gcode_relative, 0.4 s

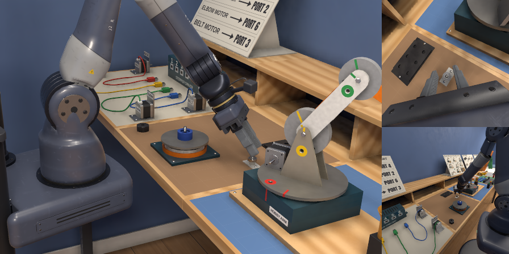R 428 -206 49, 34 -48 -81, -81 -59 0, 36. Camera -446 -1011 573, 60 71 -38, 77 -63 3

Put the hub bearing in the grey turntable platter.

G91 G1 X0.7 Y2.4 Z-13.6
